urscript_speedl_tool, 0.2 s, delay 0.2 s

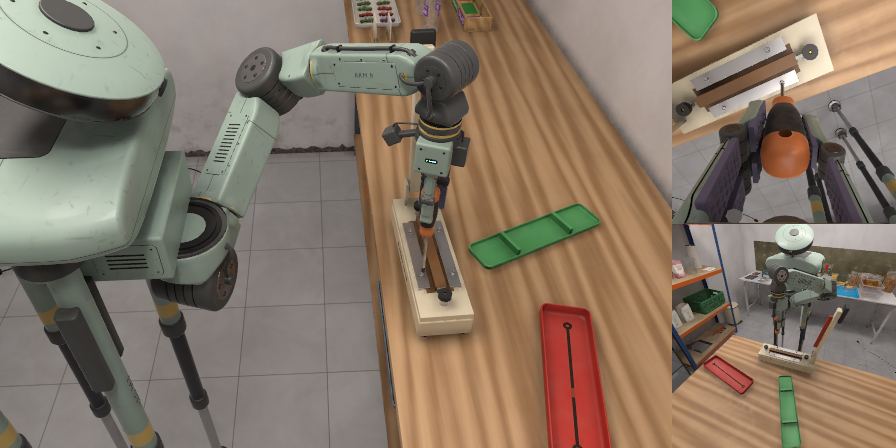R 148 644 741, 0 100 0, -33 0 -94, 31. Base. Camera 889, -1 68 73, 100 1 0

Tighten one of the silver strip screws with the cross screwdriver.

speedl(in_tool([0.005, 0.001, 0.001, 0.01, 0.00, -2.15]), a=5)
rq_move(209)
set_base([0.000, 0.000, 0.00])
